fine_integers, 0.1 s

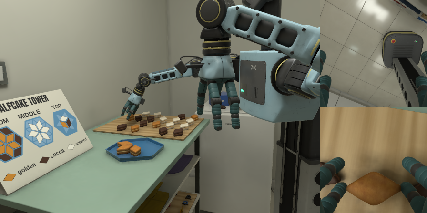R 572 -568 72, 45 -16 -88, -34 -94 0, 70, tips 19 -43 131, 19 43 131, -19 44 131, -19 -44 131. L 360 336 271, 0 0 -100, 0 -100 0, 112, tips 19 66 131, 19 -66 131, -19 -66 131, -19 66 131. Base. Camera 545 885 419, -11 -97 -21, -99 12 -4
57151,-56779,7200,29165,-5062,7510,6953,1857,-4307,13114,1857,4266,13121,-1857,4418,13109,-1857,-4428,13113,35991,33634,27089,-31406,-14,31,11170,1857,6610,13104,1857,-6614,13101,-1857,-6614,13101,-1857,6612,13102,0,0,0

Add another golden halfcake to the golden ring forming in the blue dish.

57182,-56614,7313,29168,-5061,7509,7015,1857,-4391,13112,1857,4306,13120,-1857,3822,13110,-1857,-3723,13112,35995,33625,27092,-31421,-12,30,11170,1857,6612,13103,1857,-6614,13101,-1857,-6614,13101,-1857,6616,13100,-5,13,-1
